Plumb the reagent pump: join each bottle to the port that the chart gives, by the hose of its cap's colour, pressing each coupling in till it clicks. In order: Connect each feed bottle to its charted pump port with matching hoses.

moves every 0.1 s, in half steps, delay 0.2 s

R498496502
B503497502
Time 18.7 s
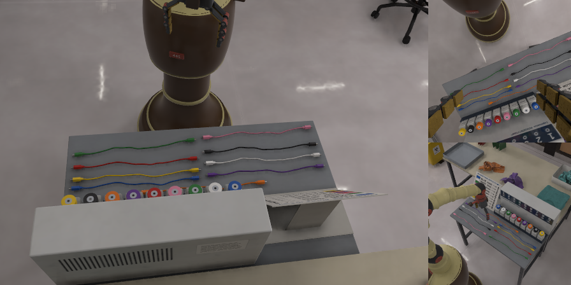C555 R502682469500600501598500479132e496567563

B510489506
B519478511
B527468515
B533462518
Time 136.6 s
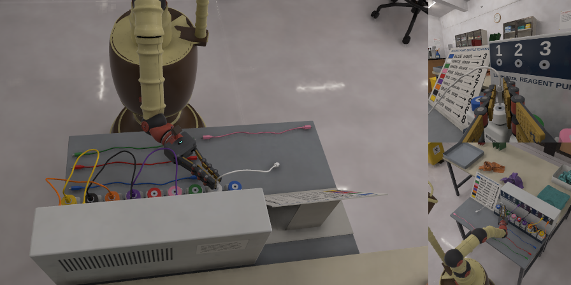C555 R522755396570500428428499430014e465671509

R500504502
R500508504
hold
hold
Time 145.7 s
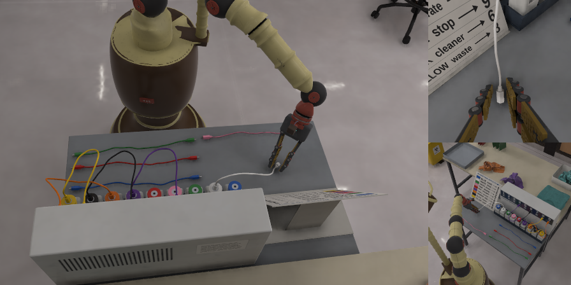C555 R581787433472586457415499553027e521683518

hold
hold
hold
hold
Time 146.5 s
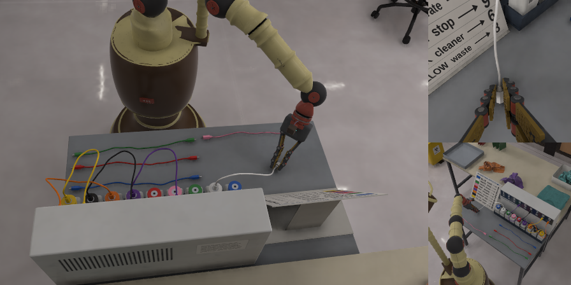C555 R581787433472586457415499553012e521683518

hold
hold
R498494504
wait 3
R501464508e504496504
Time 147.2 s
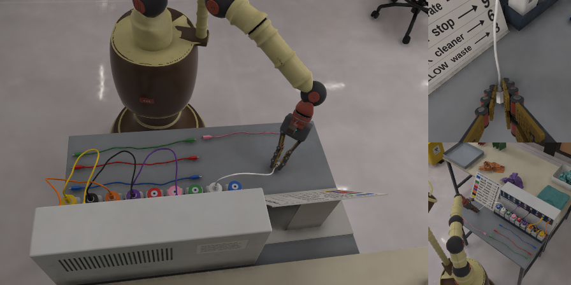C555 R581787433472586457415499553012e521683518

R499430514500504498500e495480510
R490400517499524492500e489468507
R477392514497546488500
R471400507497558486500
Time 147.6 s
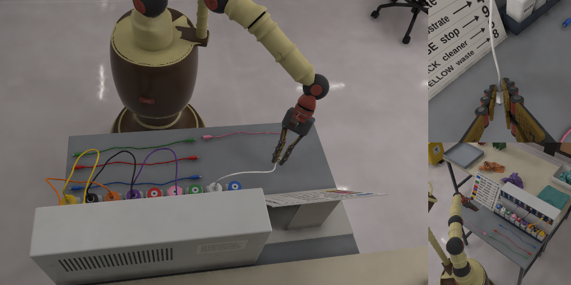C555 R580775435472586458419502558012e518678521

R466414503498562484500
R462426500498562482500
R460430498498562482500
R460436498498562482500
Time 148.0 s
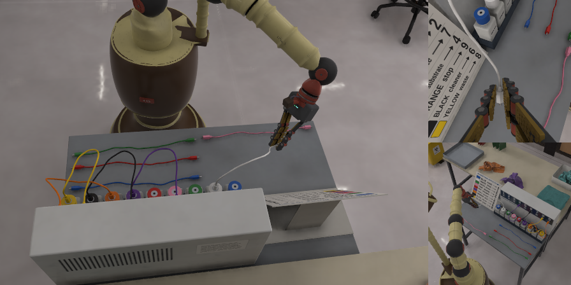C555 R573755436467590471457513589012e514670520

R460440494498562482500
R459442492498562484500
R459446488498562484500
R462448482496562482500
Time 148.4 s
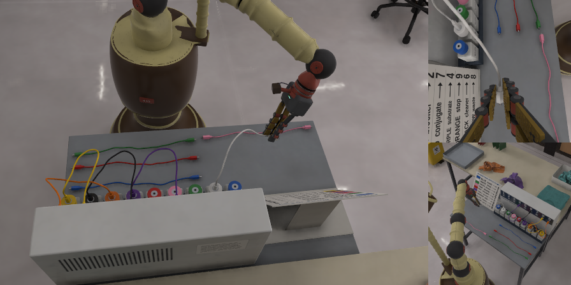C555 R566744435468593482497518598012e510664517

R462452478496562482500
R460456474498562482500
R461458468498560482500
R460464460498560482500
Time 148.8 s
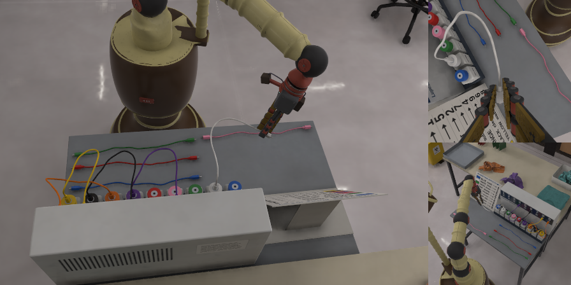C555 R557733429477597494550517585012e504660513

R460468454496560482500
R461474446496560484500
R462478438496560484500
R463488426496560482500
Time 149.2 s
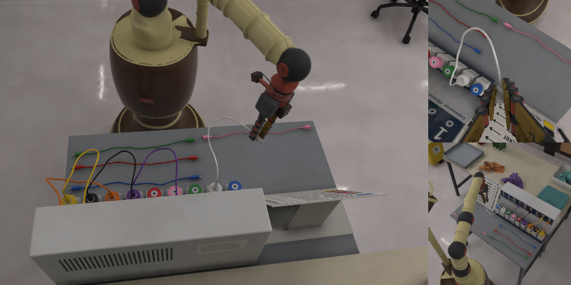C555 R549727417488599500584510554012e498658506

R462500416496558482500
R467520404495544485500
R474540399497526492500
R486550414496510498500
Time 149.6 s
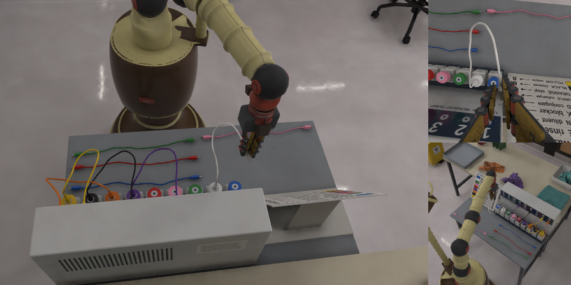C555 R542730398499600501598501519012e494662494

R498548440496502500500
R500526474
hold
hold
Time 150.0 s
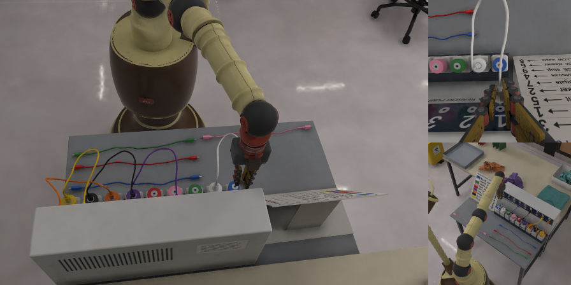C555 R541739386500600500599500516012e496672482

hold
hold
hold
R498498502
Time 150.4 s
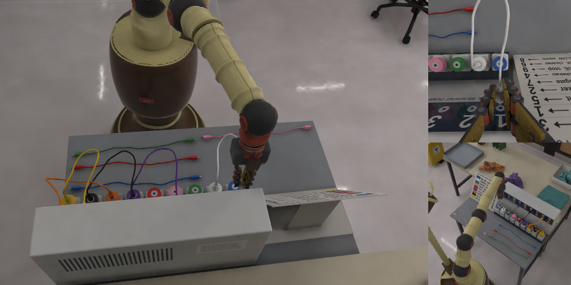C555 R541739387500600499599500516012e496671483

R498498502
hold
hold
hold
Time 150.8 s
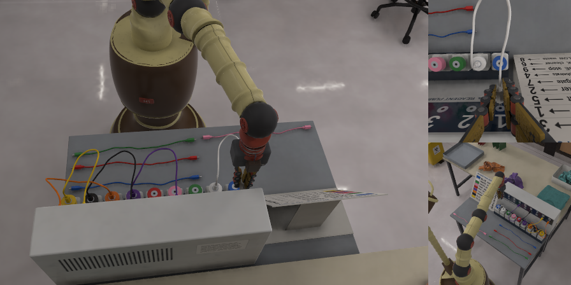C555 R541739386500600499599500516012e496672483

R500502498
R501506494500502498500
R501506492
R499498494
R498494496
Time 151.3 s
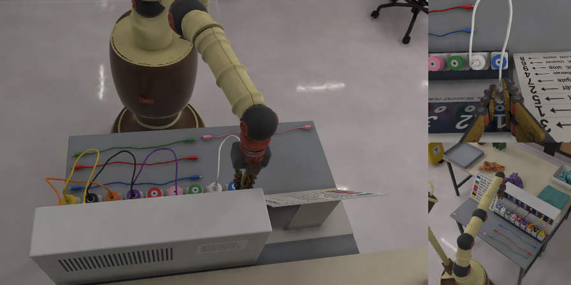C555 R541741384500600500599500516012e496673481

R498494498
R500496496
R500494496
Re507490485
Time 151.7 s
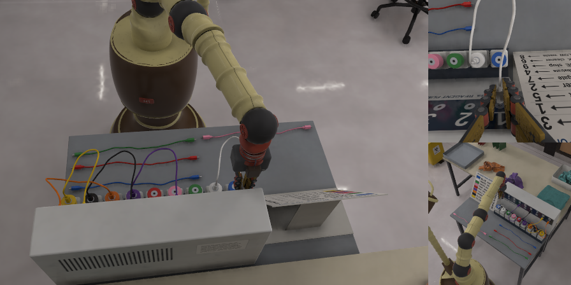C555 R541740383500600500599500515012e497675479

Re507486489
R498494500
Re507498491
hold
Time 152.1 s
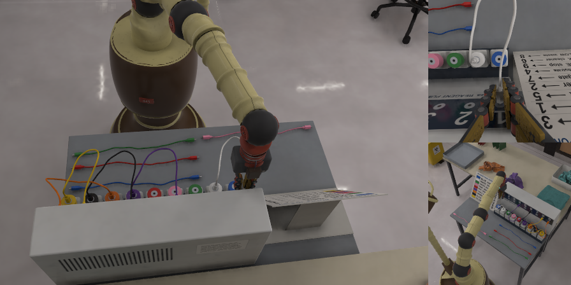C555 R541740383500600500599500516012e497673479

hold
R500492496
R499492494
R499492492
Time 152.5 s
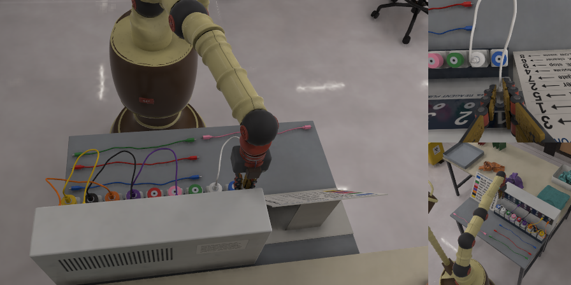C555 R542740383500600501599500515012e497673479

R499492490
R499492488
R499490488
R499490488496500500500
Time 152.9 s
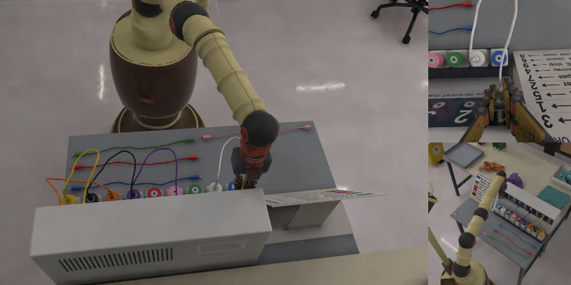C555 R542740382500600501599500516012e498674477

hold
R498490496
hold
hold
R500494500
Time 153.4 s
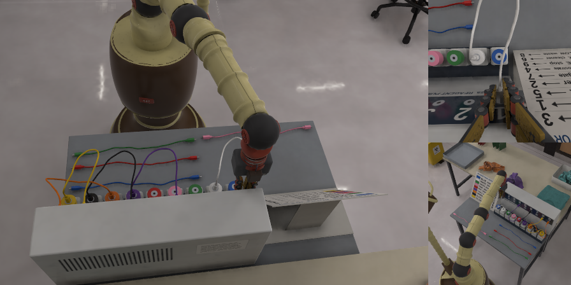C555 R542740381500600501599500516012e498675476

R500496502496500500515
R500498502
hold
hold
hold
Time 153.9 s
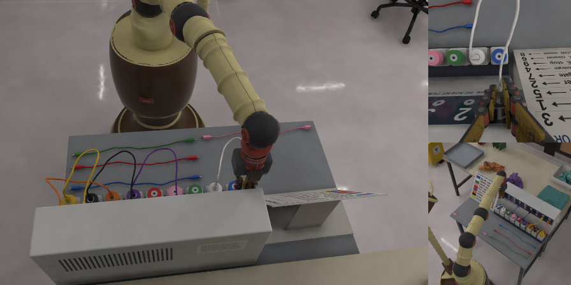C555 R542741381500600500599500516012e498674477

hold
hold
hold
R497490506
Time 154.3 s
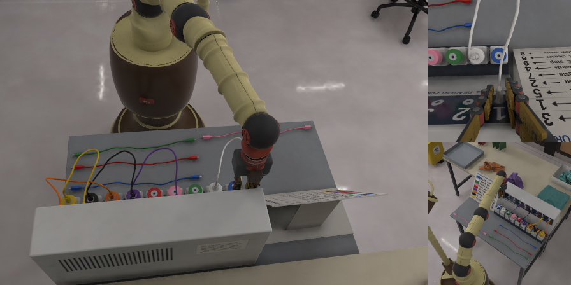C555 R542741381500600500599500516027e498674477

R495468512
R492440521500498500500
R484418543500490500500
R476414564500480500500
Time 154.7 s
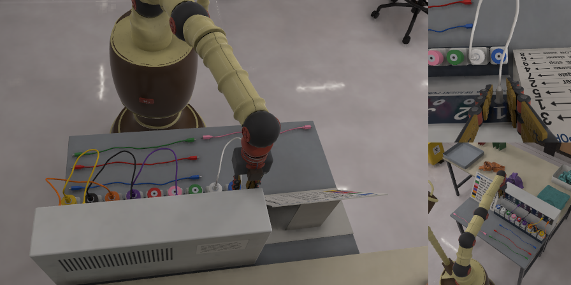C555 R542737382500600500599500516027e497670479

R466428585500468500500
R461450597502458500500
R458470600502450500500
R458484600502444502500
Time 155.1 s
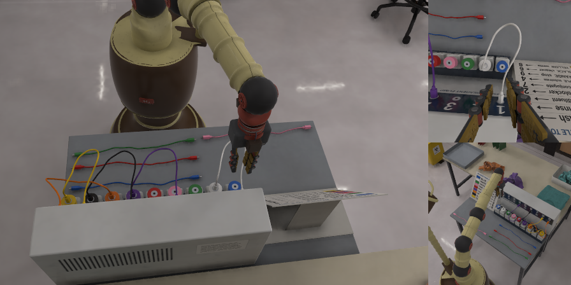C555 R536721397500600499594500533027e490653496

R454500604502438502500
R452512604502434502500
R447536591502432502500
R445562569504432502500
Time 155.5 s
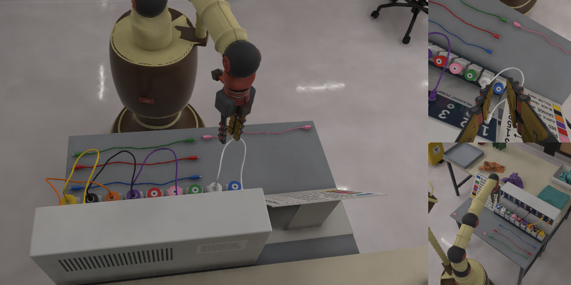C555 R527720418501600498572501570027e480643517

R453588532504434502500
R464600495502436502500
R472606473502440502500
R475604465500446502500
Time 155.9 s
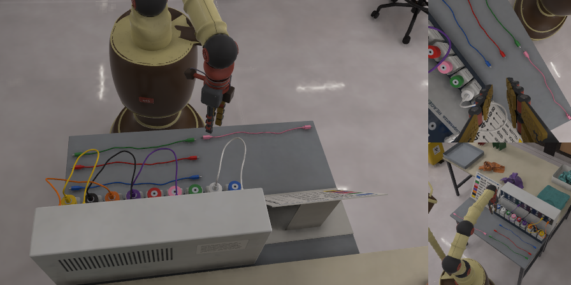C555 R517735429501600499529500596027e476644523

R479602464498456500500
R483602468498464500500
R488592479498478500500
R491576487
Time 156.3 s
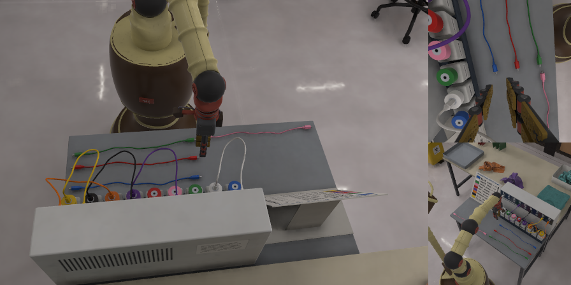C555 R512761421500600501489499599027e478653512

R494542495
R498512500
R500496502498500500500
hold
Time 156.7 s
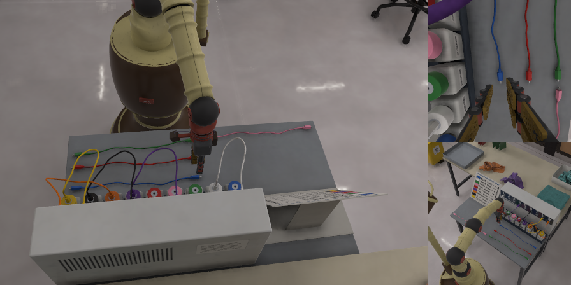C555 R511772419500600500486500599027e478657509

R498498502
R488520499500498500500
R476548500500494500500
R474562500502494500500
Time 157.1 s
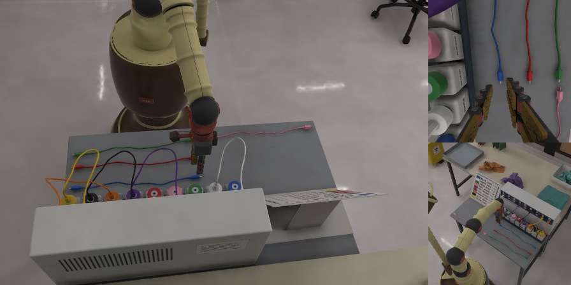C555 R511772419500600500485500599027e478657508

R480558500500496500500
R488546501
R494534503
R498516502
